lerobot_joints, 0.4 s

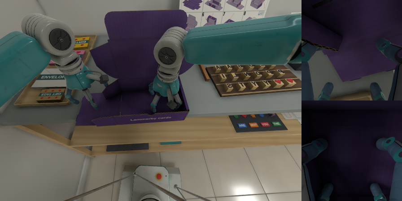R joints 52 11 -78 67 55 -72 17, 401 -34 815, 0 0 -100, 61 79 1, 94, tips 0 -54 123, 54 0 123, 0 54 123, -54 0 123. L joints 15 16 -24 93 21 -99 60, 392 226 842, 1 0 -100, -85 -53 -1, 93, tips 0 53 123, 54 0 123, 0 -53 123, -53 0 123. Torso joints 601. Base. Head 3 56. Camera 145 3 1184, 57 2 -82, 4 -100 0
{"right_j1.pos": 51.9, "right_j2.pos": 11.2, "right_j3.pos": -78.1, "right_j4.pos": 67.3, "right_j5.pos": 55.3, "right_j6.pos": -72.0, "right_j7.pos": 16.7, "right_grip.pos": 75, "right_thumb_x.pos": 0.0, "right_thumb_y.pos": -53.9, "right_thumb_z.pos": 122.7, "right_index_x.pos": 54.4, "right_index_y.pos": 0.0, "right_index_z.pos": 122.8, "right_middle_x.pos": 0.0, "right_middle_y.pos": 53.9, "right_middle_z.pos": 123.0, "right_ring_x.pos": -54.1, "right_ring_y.pos": 0.0, "right_ring_z.pos": 122.9, "left_j1.pos": 15.2, "left_j2.pos": 16.4, "left_j3.pos": -23.6, "left_j4.pos": 93.3, "left_j5.pos": 21.1, "left_j6.pos": -99.3, "left_j7.pos": 60.4, "left_grip.pos": 74, "left_thumb_x.pos": 0.0, "left_thumb_y.pos": 53.5, "left_thumb_z.pos": 123.2, "left_index_x.pos": 53.7, "left_index_y.pos": 0.0, "left_index_z.pos": 122.8, "left_middle_x.pos": 0.0, "left_middle_y.pos": -53.3, "left_middle_z.pos": 123.1, "left_ring_x.pos": -53.2, "left_ring_y.pos": 0.0, "left_ring_z.pos": 122.9, "t1.pos": 600.8, "forward.pos": 0.0, "left.pos": 0.0, "turn_left.pos": 0.0, "pan.pos": 2.5, "tilt.pos": 55.6}

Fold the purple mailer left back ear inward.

{"right_j1.pos": 51.4, "right_j2.pos": 10.3, "right_j3.pos": -78.5, "right_j4.pos": 65.1, "right_j5.pos": 55.2, "right_j6.pos": -70.9, "right_j7.pos": 15.8, "right_grip.pos": 75, "right_thumb_x.pos": 0.0, "right_thumb_y.pos": -53.5, "right_thumb_z.pos": 122.9, "right_index_x.pos": 52.1, "right_index_y.pos": 0.0, "right_index_z.pos": 124.2, "right_middle_x.pos": 0.0, "right_middle_y.pos": 53.6, "right_middle_z.pos": 123.1, "right_ring_x.pos": -51.2, "right_ring_y.pos": 0.0, "right_ring_z.pos": 124.2, "left_j1.pos": 13.7, "left_j2.pos": 12.3, "left_j3.pos": -29.4, "left_j4.pos": 96.1, "left_j5.pos": 14.8, "left_j6.pos": -97.8, "left_j7.pos": 64.2, "left_grip.pos": 74, "left_thumb_x.pos": 0.0, "left_thumb_y.pos": 53.6, "left_thumb_z.pos": 123.2, "left_index_x.pos": 53.5, "left_index_y.pos": 0.0, "left_index_z.pos": 122.9, "left_middle_x.pos": 0.0, "left_middle_y.pos": -53.6, "left_middle_z.pos": 123.1, "left_ring_x.pos": -53.6, "left_ring_y.pos": 0.0, "left_ring_z.pos": 122.9, "t1.pos": 600.3, "forward.pos": 0.0, "left.pos": 0.0, "turn_left.pos": 0.0, "pan.pos": 2.5, "tilt.pos": 55.6}
